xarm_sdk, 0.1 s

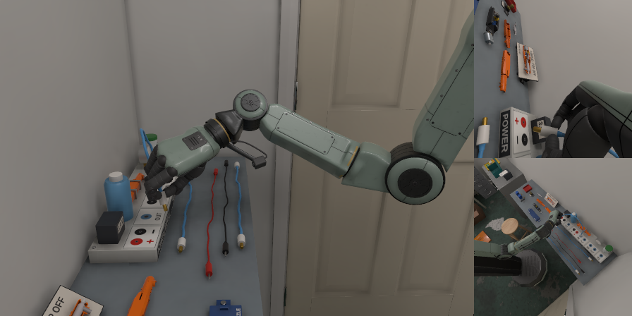R 622 280 106, 54 25 -80, 2 95 31, 2, tips 22 40 129, 25 67 130, 8 54 76, -14 52 67. Base. Camera 106 768 467, 51 -77 -37, -84 -55 0
arm.set_servo_cartesian([622.0, 280.5, 106.3, 159.0, 30.9, 167.8])
arm.set_gripper_position(12)
arm.move_thumb(22.0, 40.0, 128.6)
arm.move_index(24.8, 67.5, 129.8)
arm.move_middle(8.1, 54.0, 75.9)
arm.move_ring(-13.6, 51.7, 66.9)
base.move(0.0, 0.0, 0.0)

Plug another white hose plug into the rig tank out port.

arm.set_servo_cartesian([638.9, 283.0, 105.2, 160.3, 40.0, 169.1])
arm.set_gripper_position(0)
arm.move_thumb(25.3, 62.8, 116.2)
arm.move_index(29.5, 47.7, 117.4)
arm.move_middle(8.1, 54.0, 75.8)
arm.move_ring(-13.6, 51.8, 66.8)
